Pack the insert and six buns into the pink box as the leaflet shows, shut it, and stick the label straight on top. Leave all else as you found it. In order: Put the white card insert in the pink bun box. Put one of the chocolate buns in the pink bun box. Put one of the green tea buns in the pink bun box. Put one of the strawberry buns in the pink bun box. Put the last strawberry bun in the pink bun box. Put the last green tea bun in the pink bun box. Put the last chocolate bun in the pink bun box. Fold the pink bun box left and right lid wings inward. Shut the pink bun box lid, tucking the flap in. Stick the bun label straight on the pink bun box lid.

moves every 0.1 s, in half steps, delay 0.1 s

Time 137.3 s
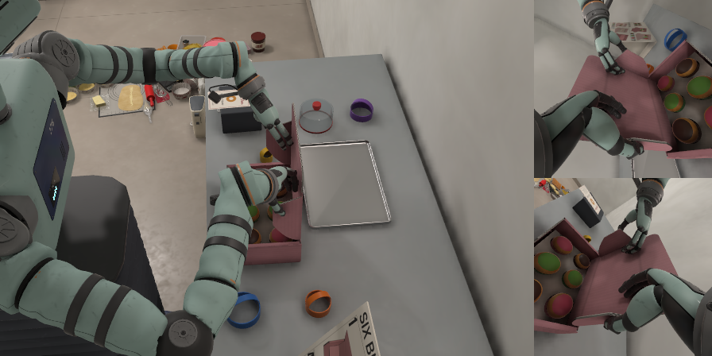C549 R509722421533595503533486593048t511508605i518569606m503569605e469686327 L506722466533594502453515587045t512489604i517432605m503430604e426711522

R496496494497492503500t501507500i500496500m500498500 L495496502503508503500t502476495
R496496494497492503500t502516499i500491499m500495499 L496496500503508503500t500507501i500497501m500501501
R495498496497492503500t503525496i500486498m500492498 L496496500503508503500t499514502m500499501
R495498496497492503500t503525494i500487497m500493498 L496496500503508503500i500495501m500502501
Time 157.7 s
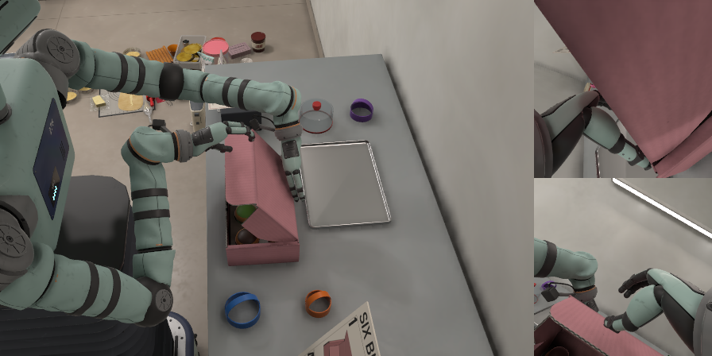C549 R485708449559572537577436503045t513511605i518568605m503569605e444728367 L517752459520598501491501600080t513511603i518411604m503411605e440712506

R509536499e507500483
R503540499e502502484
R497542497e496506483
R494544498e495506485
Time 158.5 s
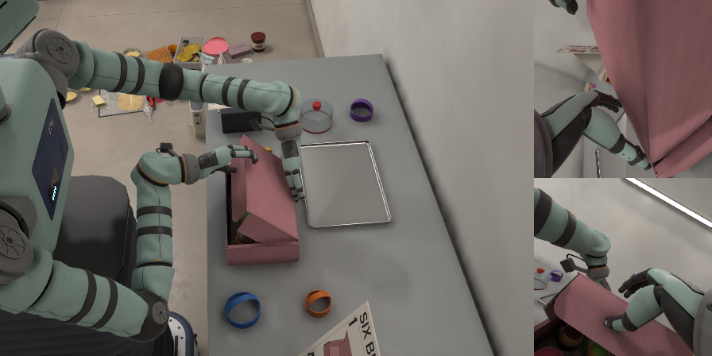C549 R486728449559572537577436503045t513511604i518568605m503569605e443730360 L516752459520598501491501600080t513511603i517411604m503411605e440712506

R490550498e490508492
R488548497500500500500t499500500e488510493
R488546497499500504500m500499500e489508496
R492540499501500509500t498501500e490506498
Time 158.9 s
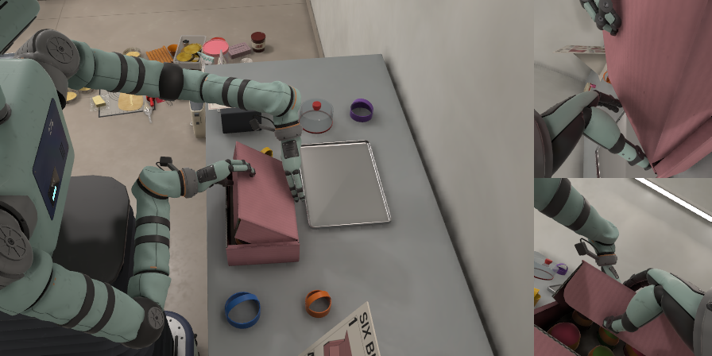C549 R483739449558573537577437504047t514509604i518568605m503569605e440733358 L516752459520598501491501600080t513511603i517411604m503411605e440712506

R494532498500500517500e491506501 Li501501500
R497524497498500527500t499505500i500498500m500499500e491506505 Li501502500
R499516497498500527500t501510500i500496500m500497500e493504506 Li501503501
R498506499500500515500e496502505 Li501505502
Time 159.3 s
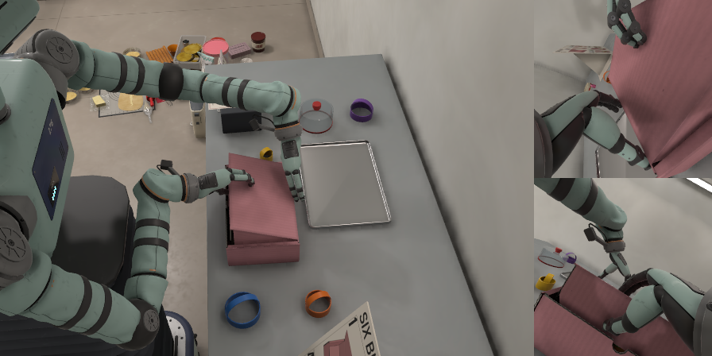C549 R482745449546581536586450504050t513507605i518567605m504571605e438734359 L516752459520598501491501600080t513511603i518412604m503411605e440712506

Rm499495500 Li501507502
Ri500497500m500495500
hold
Li500504501
Li500505501
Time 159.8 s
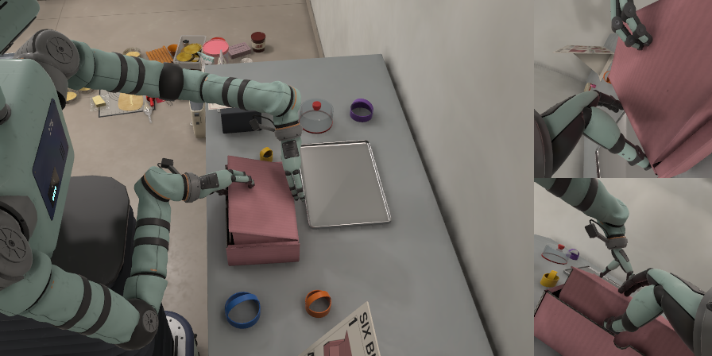C549 R482745449544582536587451504048t513508605i518566605m504572605e438734359 L517752458520598501491501600080t513511603i518418606m503411605e440712506

hold
hold
Li500503501
hold
hold
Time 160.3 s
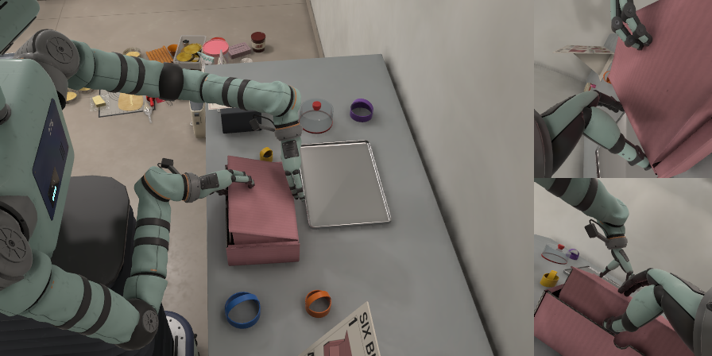C549 R482745449544582536587451504048t513508605i518566605m504572605e438734359 L516752458520598501491501600080t513511603i517422607m503411605e440712506

Li501499500
Li501498499
Li501497499
Li501497499
Li501499500
hold
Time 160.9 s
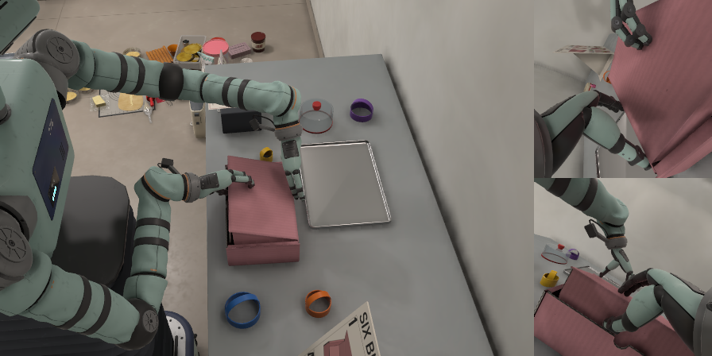C549 R482745449544582536587451504048t513508605i518566605m504572605e438734359 L517752459520598501491501600080t513511603i518420606m503411605e440712506

hold
Li501499500
hold
Li501498500
hold
Li500498499
Li500497499
hold
Li501498500
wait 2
Li501499499
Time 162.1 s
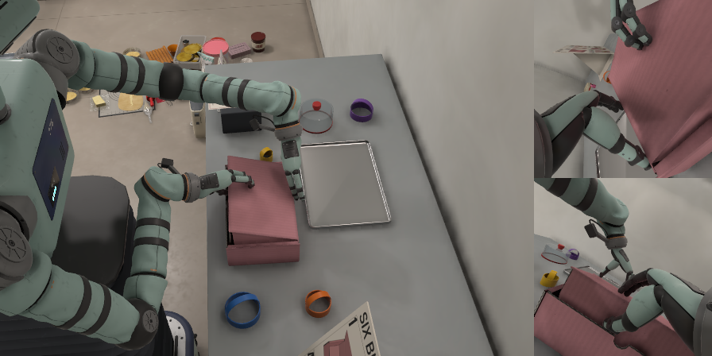C549 R482745449544582536587451504048t513508605i518566605m504572605e438734359 L516752459520598501491501600080t513511603i518418606m503411605e440712506

hold
hold
Li500500501
Li500501501
Li500502501
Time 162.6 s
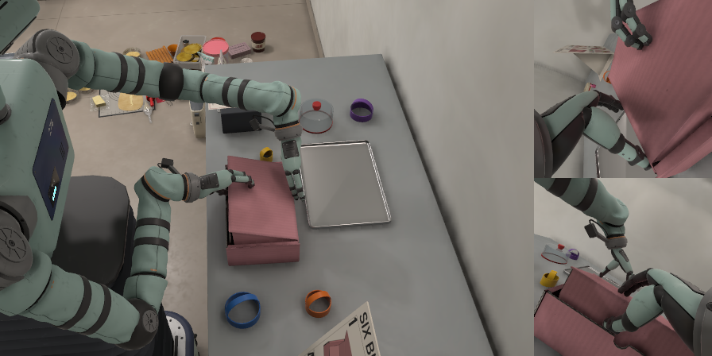C549 R482745449544582536587451504048t513508605i518566605m504572605e438734359 L517752459520598501491501600080t513511603i518418606m503411605e440712506

Li501500500
Li501499499
R500498500501500503500t500506500i500498500m500497500 Li501498499
R496498499501500509500t500502500i500499500m500499500
R494500500500500515500t500499500i500501500m500501500
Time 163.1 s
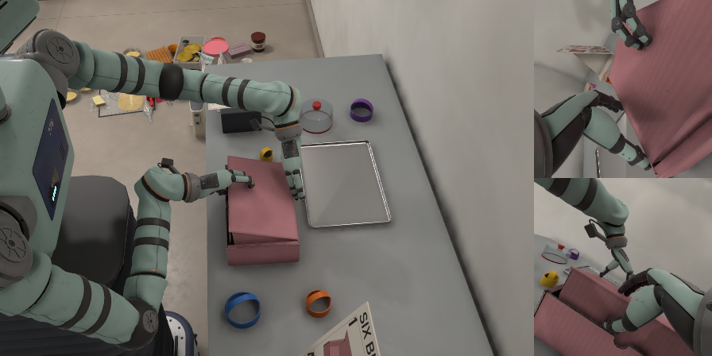C549 R482745449542583536588453504049t513508605i518566605m504572605e437734359 L517752459520598501491501600080t513511603i518418606m503411605e440712506

R494500500500500517500t500499500i500501500m500501500
R492500499500500517500 L499490497i501500500
R488504497498500521500t500498500i500502500m500501500 L501468498i500501500
R487508499499500523500t500496500i500504500m500502500e492502510 L499446502501498498500t500499501i500499501m500501500
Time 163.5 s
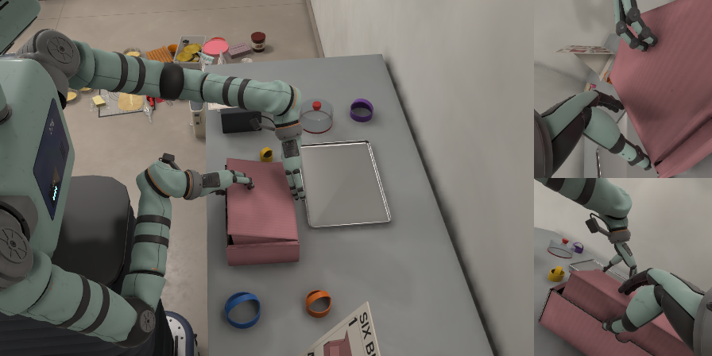C549 R480746449533588535593464504052t513507605i518568605m505576605e436735360 L517751459520598501491501600080t513511603i518418605m503411605e441712506

R487514499499500519500t500495500i500510500m499502500e496500505 L491436512497492497500i500496500
R490518498499500513500i500508500m499501500 L480440524493486495500t500496501i500497500m500504500
R492520499501500509500 L467460541490478494500
R494518498500500506500m498497501 L454482551486472492500t500496501i500502500e428524551
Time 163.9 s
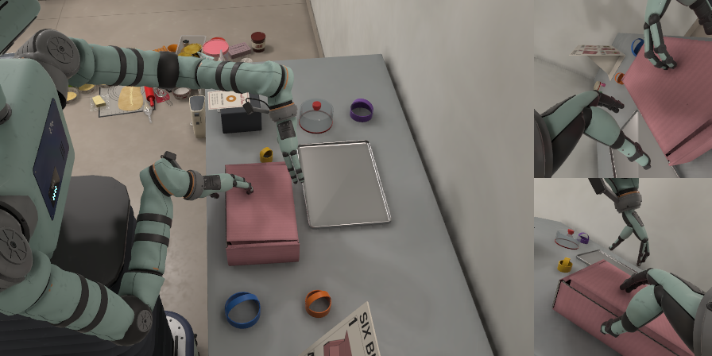C549 R478750449521591535597476504064t513502605i518576605m504582605e434736361 L513738464524597499480506598080t513508604i518414605m503414605e435709516

R496510499i499500500 L448494555486470492500i499500500m501500500e414530548
R498496499m498495501 L448496555486470492500t500492502i499504501m500502500
R499472497m498493500 L451496554486470492500t500497500i500503500m500505500
R500446494499498502500m499493500 L451496554487470490500t500497500i500503500
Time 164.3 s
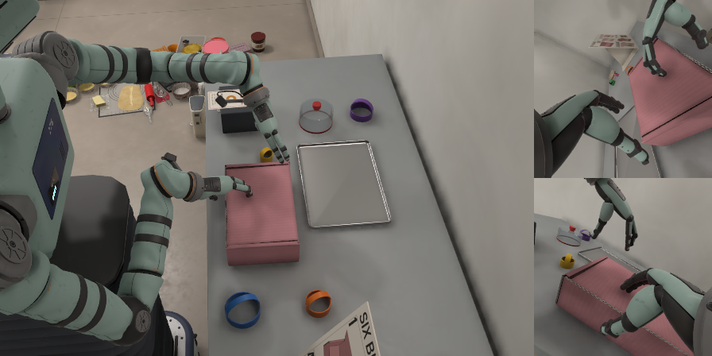C549 R477749449520592534597477504063t513502605i517577605m503579606e433736362 L502737476531595495459518590073t513503605i517418606m503416605e415714526

R507432477493492502500m501497500e514492501 L449496553487470490500i500501499m500505500
R514434458487486501500m501500500e527488485 L447496552487470490500t500496500i500502499m500505500
R521452442482478502500e533486466 L449498553487470490500t500494500i500503500m500505500
R524472432480474501500e547474441 L452498552486470492500t500493499i500504500m500505500
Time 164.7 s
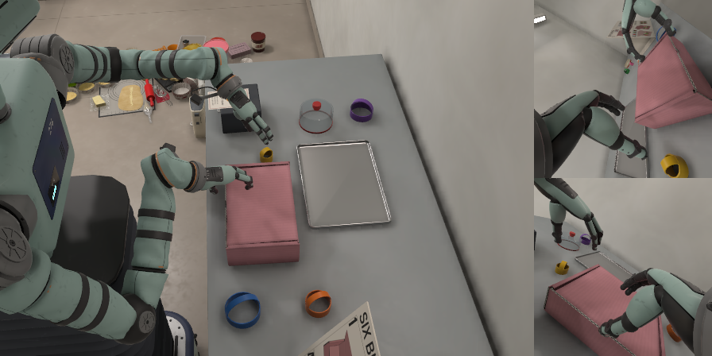C549 R480737441515595528596479517062t513502605i517577605m503576605e438734359 L491736488540592494442531576064t513499605i518421605m503422605e394717530

R525482430478472502500e556462428 L451496554486470492500t500499499i500505500m500505500e409516490
R525484430478472502500e549462431 L449496553487470490500t500499499m500505500
R525484430478474502500e536466435 L449498553487470490500t500498500i500504500m500505500
R525482426478474502500 L448498555488468491500t500496500i500505500m500505500
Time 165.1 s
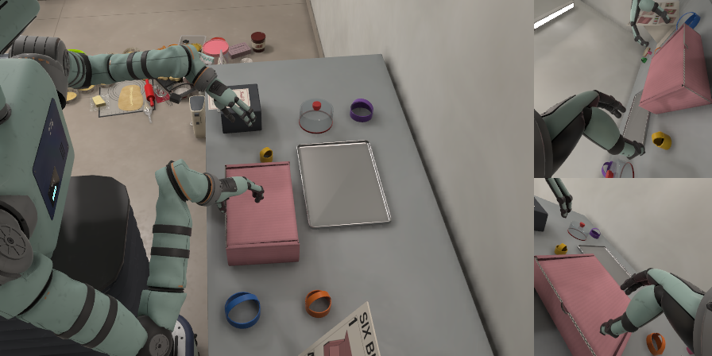C549 R486734425510598515591485540062t513502605i517576605m503577605e448726343 L481736500547588494429542557056t513496604i517426605m503428605e374720526

R520480417479472505500 L448498555487468490500t500495500m500504500
R515480407483472504500 L449498553487470490500i500504500m500505500
R510478399489474506500 L450498551486470492500t500496500i500505500m500504500
R502476396493476508500 L452496552486468492500t500496500i500505500m500505500e437510454
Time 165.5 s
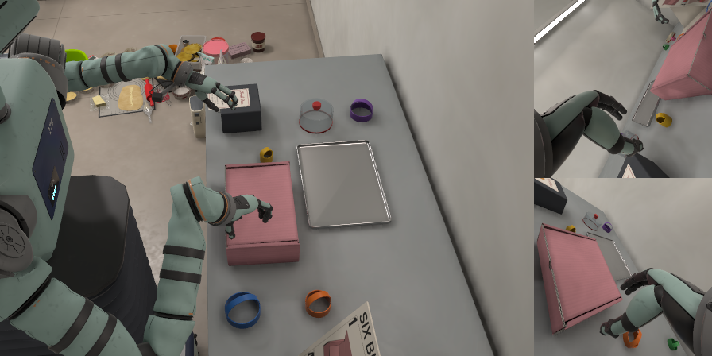C549 R490730406506600504580493559062t513502605i517576605m503577605e450718325 L470735512554584496422552535046t513491604i517431605m503433605e357721519

R500476397493478506500 L451496554487468490500t500495500i500505500m500504500e443512449
R500478401496480505500 L449498553488470491500t500496500i500505500m500505500e446508451
R499482416496482505500 L449498553487470490500t500496500i500505500m500504500
R500484435496488505500 L452496552487468490500t500496500i500505500m500505500
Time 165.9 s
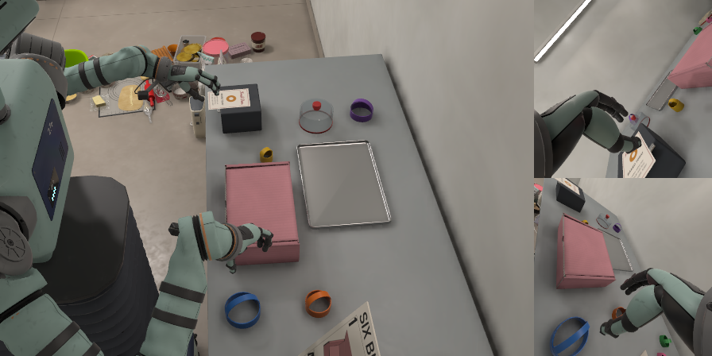C549 R490725385502600501570498572062t513502605i517576605m503577605e444710306 L459734523560580501421560511036t513486605i517437605m503439605e345722509

R499492465499494504500 L455498549488470493500t500496500i500505500
R500496489499498502500 L462498541490476494500t500496500
R500498500 L478498524t500495500
Lt500497500i500502500m500501500
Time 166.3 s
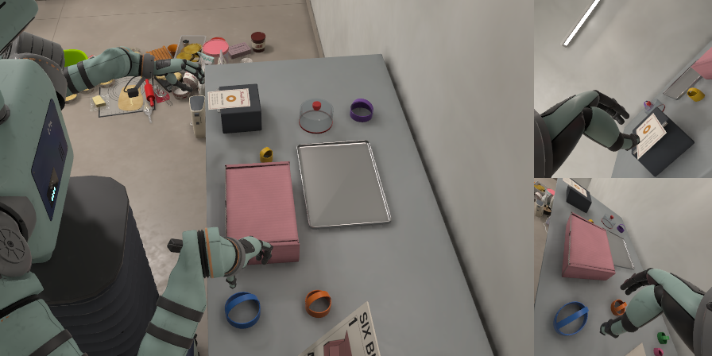C549 R490724380500600500568500574062t513502605i517576605m503577605e443708303 L452734532563577505423564493028t513482605i517442605m504442605e340722502

Lt500492498i500506498m500503499
Lt500498500i500502500m500501500
Li500499500m500499500
Lt500502501
Lm500499500
